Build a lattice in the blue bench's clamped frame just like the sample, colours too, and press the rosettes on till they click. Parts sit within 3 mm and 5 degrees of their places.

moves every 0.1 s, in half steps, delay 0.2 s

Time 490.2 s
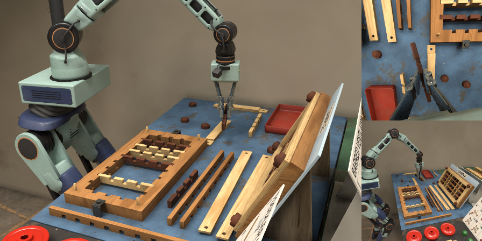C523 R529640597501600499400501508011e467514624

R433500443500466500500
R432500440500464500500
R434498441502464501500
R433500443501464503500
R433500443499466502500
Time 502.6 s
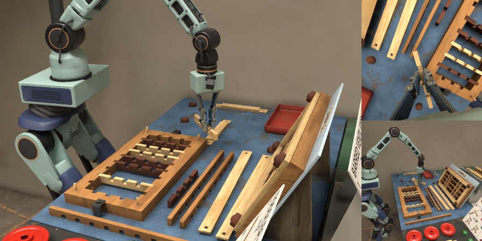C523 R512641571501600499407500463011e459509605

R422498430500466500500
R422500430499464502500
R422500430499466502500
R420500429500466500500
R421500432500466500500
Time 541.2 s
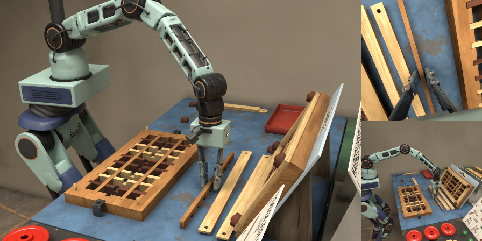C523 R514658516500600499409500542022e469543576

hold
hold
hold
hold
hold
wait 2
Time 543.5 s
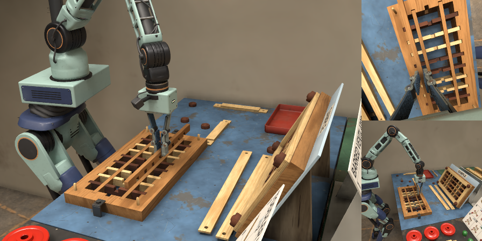C523 R475641539501600499409501542011e448505591

R458530525
R480532512
R494526503
R500516500
hold
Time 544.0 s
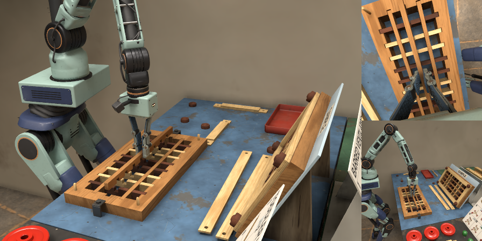C523 R464647544500600499409500542011e446504590

R501502498
hold
R500500500
hold
hold
hold
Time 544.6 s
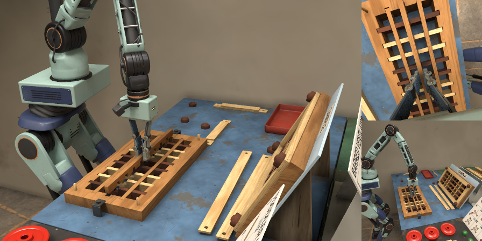C523 R465648544500600499409500542011e446505589

R500504500
R500508500
R500508500
R500506500
R500506500
R500504500
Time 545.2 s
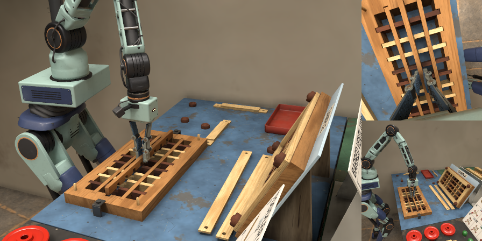C523 R465650544500600499409500542011e447506588

R500504500
hold
R500502500
R497504501
R499506502
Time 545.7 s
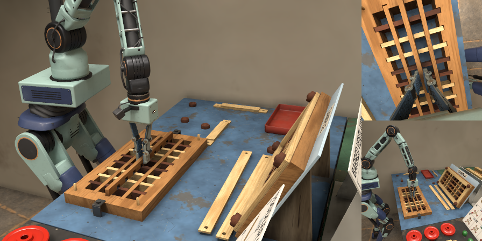C523 R465651544500600499409500542011e447506587

R500508500
R501514498
R500518500
R502518501
R500514500
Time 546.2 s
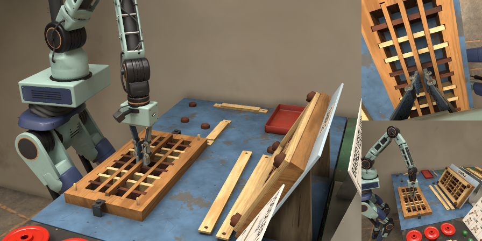C523 R465654544500600499409500542011e448508586

R500508500
R500506500
hold
hold
R500504500500500500511
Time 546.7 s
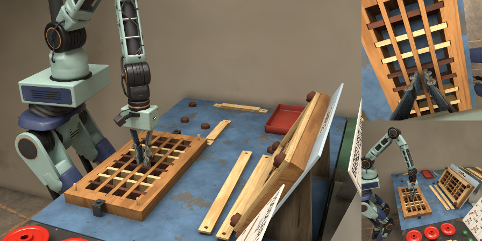C523 R465656544500600499409500542011e449510584

hold
hold
hold
R500492500
R500480500
R503460504
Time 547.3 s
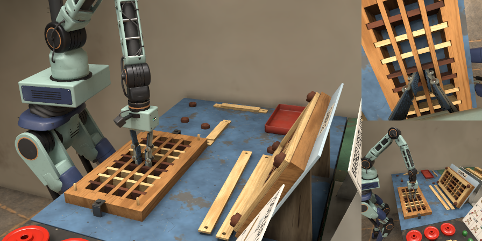C523 R465657544500600499409500542022e449509584

R507438508
R526436525500500500520
R549456548
R565482565
R572494574
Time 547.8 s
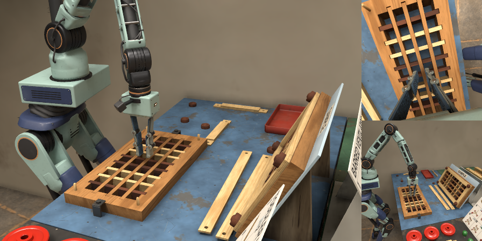C523 R470643550501600499409501542035e446502596

R572500574
R572500574
R574500575
R573500572
R573500572
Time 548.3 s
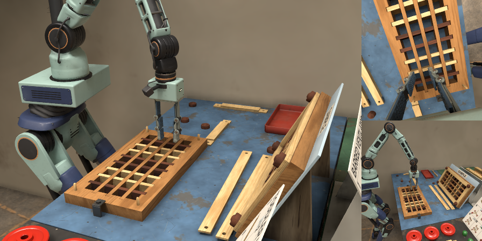C523 R491642570500600499409500542042e453503610

R573500572
R574500575
R574502575
R572502574
R570502573
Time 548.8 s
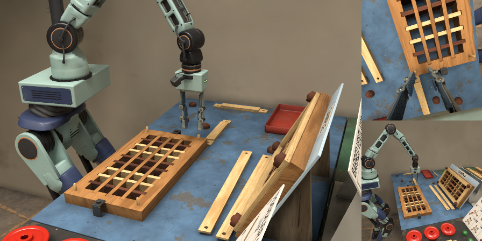C523 R509642589500600499409500542042e461508623

R562514562
R545532544
R526540525
R509534509
R502524501
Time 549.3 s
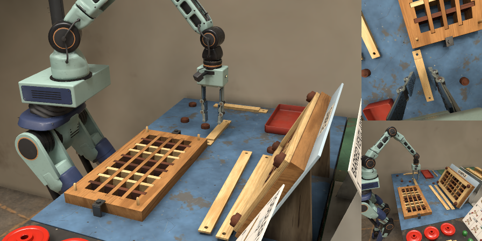C523 R525648605500600499409500542042e468516631

R501512498
R500506500
hold
hold
hold
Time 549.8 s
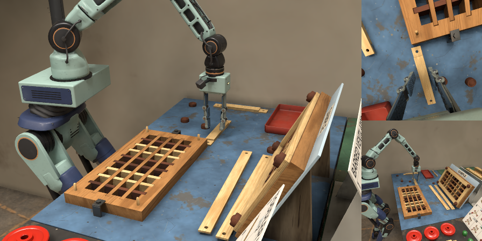C523 R525651605501600499409501542042e470518631

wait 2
R500514500
R498526499
R498532499
R500528500
R500520500
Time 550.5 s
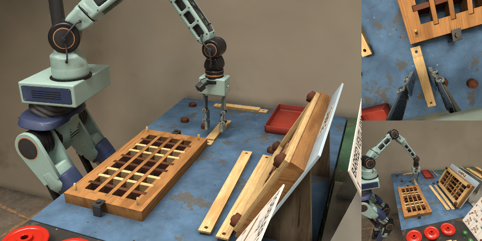C523 R525655605500600499409501542042e471521630

R500510500
hold
hold
R500500500500500500460
R500500500500500500460
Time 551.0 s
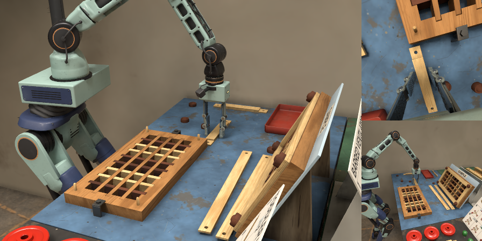C523 R525659605501600499409501542042e473522630

R500500500500500500460
hold
hold
hold
hold
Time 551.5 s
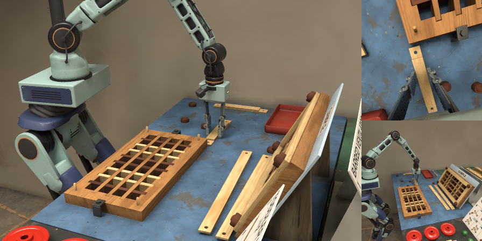C523 R525659605501600499409501542031e473522630

hold
R500486500
R500468500
R500440500
R498420499500496500500
R489426494500484500500
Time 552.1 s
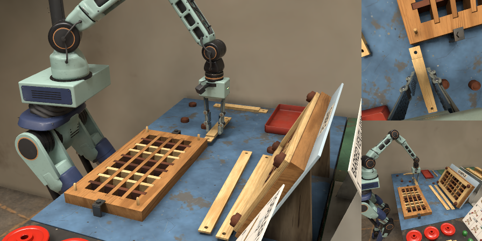C523 R525649605501600499409501542031e469518630

R480448490501472503500
R478472486501466503500
R476492485500464500500
R473500486500462500500
R474500484500462500500
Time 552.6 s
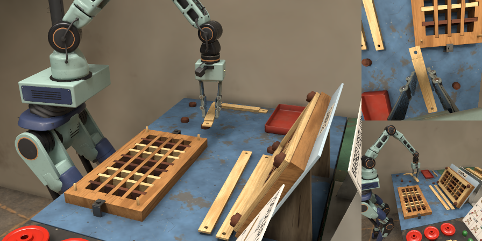C523 R520640603501600499402501518031e462509627

R476500485500464500500
R473500486500464500500
R475500487500464500500
R475500487502462501500
R474500484501462503500
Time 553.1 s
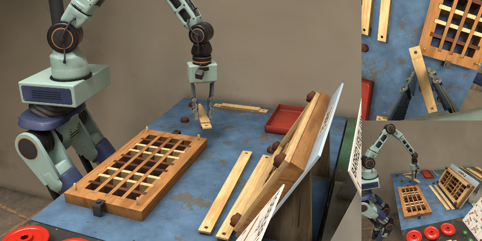C523 R512640598501600499402501478031e458505622

R476498485500464500500
R473500486500464500500
R473500486500462500500
R473500486500462500500
R473500486500462500500
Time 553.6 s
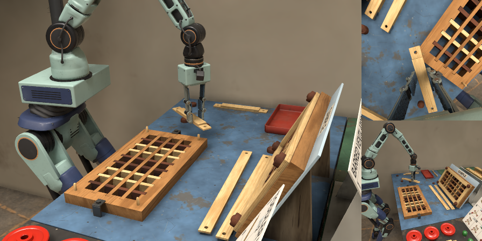C523 R506640595501600500414500448031e454502616

R475500487500464500500
R476498485499464502500
R476498485499462502500
R473500486500464500500
R477504488500466500500
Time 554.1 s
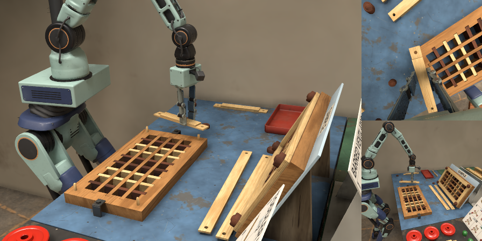C523 R498640590500600499441500419031e450500611

R480506490502472501500
R488514494502482501500
R494518495500490500500
R498514499
R498510499
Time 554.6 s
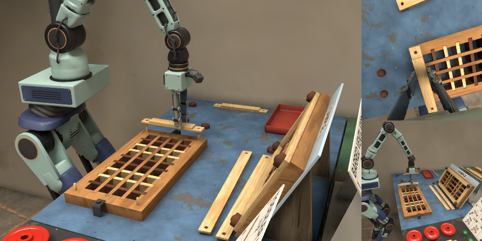C523 R495643588501600500458500409031e448500606

hold
hold
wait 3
R502502501
R501506503
R499508502
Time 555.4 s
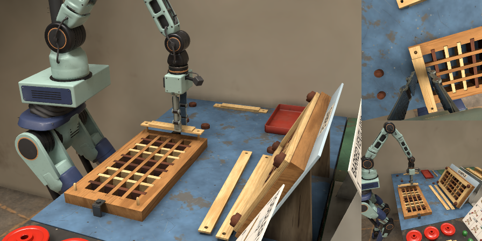C523 R495644588500600500458500409031e449501606

R500506500
R500504500
R500504500
R500504500
R500504500
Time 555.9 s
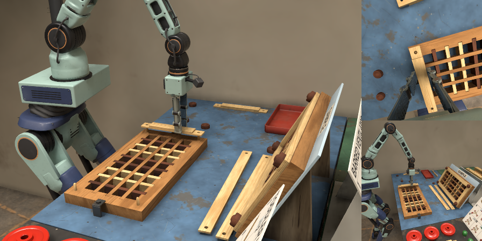C523 R495646588501600500458500409031e451502606

R500504500
R498504499
R500508500
R501514503
R503518504
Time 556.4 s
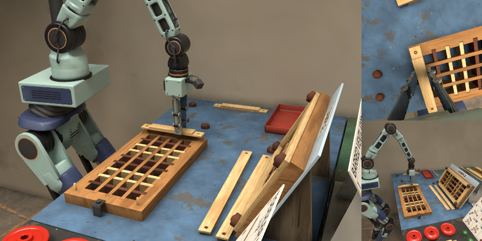C523 R495647588501600500458500409031e452502605

R502516501
R502514501
R500512500
hold
hold
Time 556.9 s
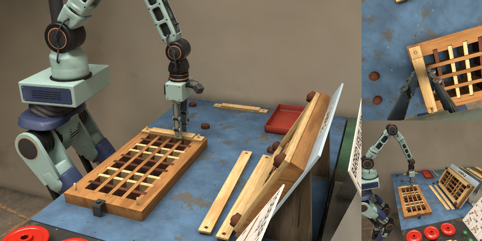C523 R495651589500600500458500409031e454505605

R500504500500500500510
hold
hold
hold
R502494501
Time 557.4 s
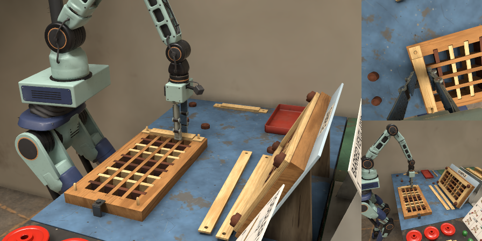C523 R495652589500600500458500409041e455505604

R502482501
R507468513
R519454533
R535460554
R548480572
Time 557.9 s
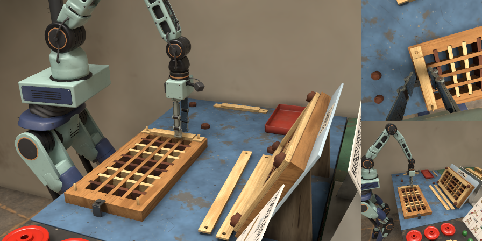C523 R497645592501600500458500409041e451501608

R555496585500500500500
R557500586
R555500585
R557500586
R558502589
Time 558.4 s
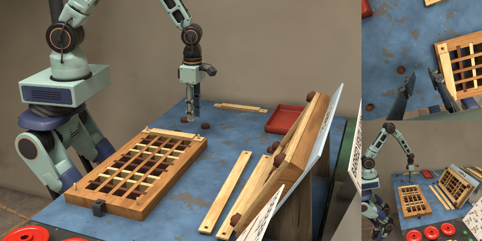C523 R511642614500600499458499409041e456504621

R557500586
R555500585
R555500585
R558500589
R559500587
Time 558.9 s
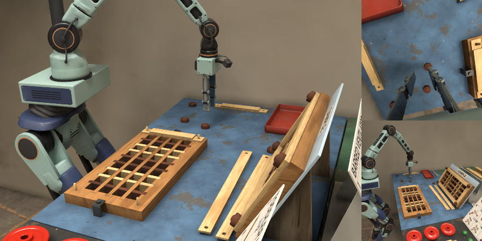C523 R527642638500600499458499409041e464511633

R557502586
R555502585
R557502586
R557504586
R547516574
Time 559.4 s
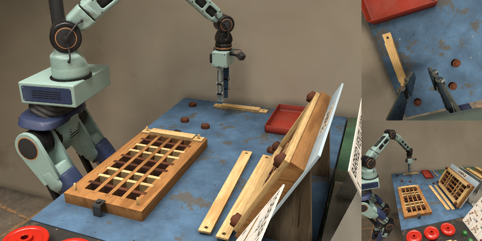C523 R543642662500600499458499409041e471524646

R532534551
R520540526
R509534509
R502522501
R498514499
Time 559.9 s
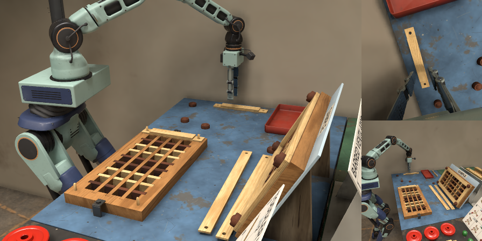C523 R551649675500600499458499409041e476538652

R500506500
hold
hold
hold
hold
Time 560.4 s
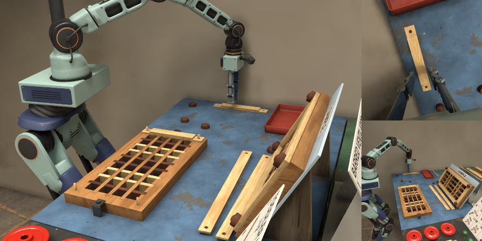C523 R551652675501600500458500409041e477539652

hold
R499512502
R499526502
R499530502
R499528502
R500520500
R500510500
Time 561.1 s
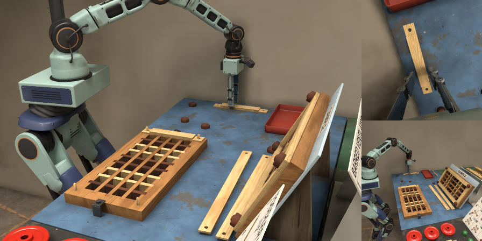C523 R550657675501600499458500409041e478542653

hold
R498502499500500500460
R500502500500500500460
R500500500500500500460
hold
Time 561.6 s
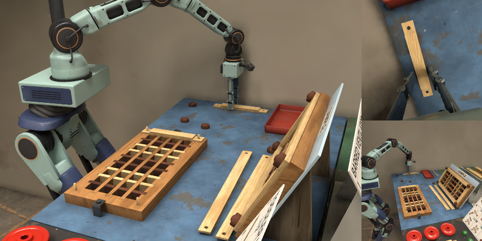C523 R550659675501600500458500409032e478543653

hold
hold
hold
hold
R500486500
R500470500
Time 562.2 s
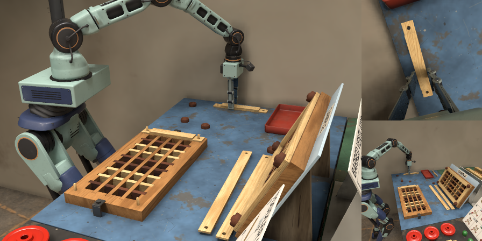C523 R550659675501600500458500409031e478543653

R500442500
R497422494
R480424469
R461444441
R448470423
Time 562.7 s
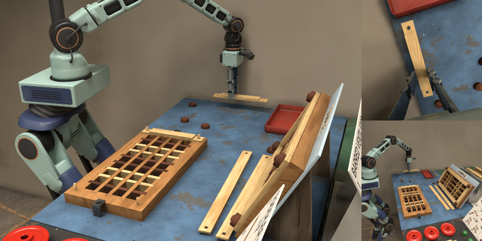C523 R549644672501600499458500409031e474531650

R443490414
R441500413
R441500410
R441498410
R441498410
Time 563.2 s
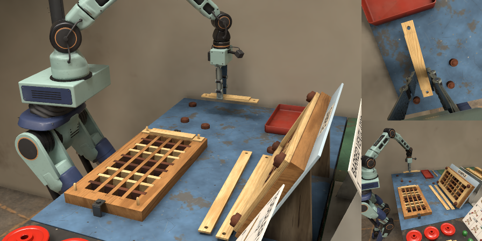C523 R533640649502600500458501409031e465514638

R441500410
R441500410
R441500413
R440500412
R441500410
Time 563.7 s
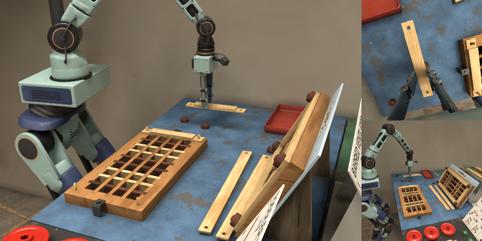C523 R517640624501600500458500409031e457504626

R441498410
R442498411
R441500410
R442500411
R441500410
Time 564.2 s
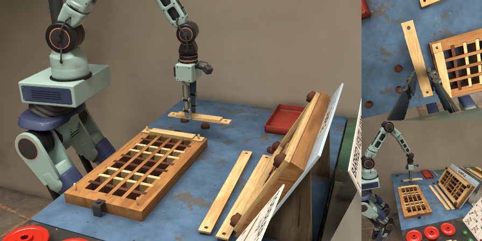C523 R500640600501600500458500409031e449499613

R441500413
R441500410
R442498411
R441500413
R440500412
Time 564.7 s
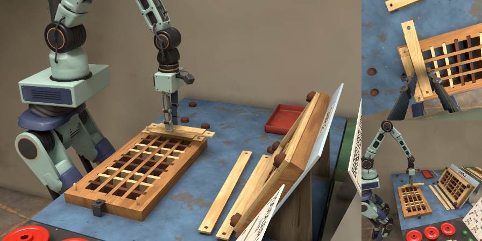C523 R483640572501600500458500409031e441497600

R441500410
R442500411
R442500411
R442500411
R442500411
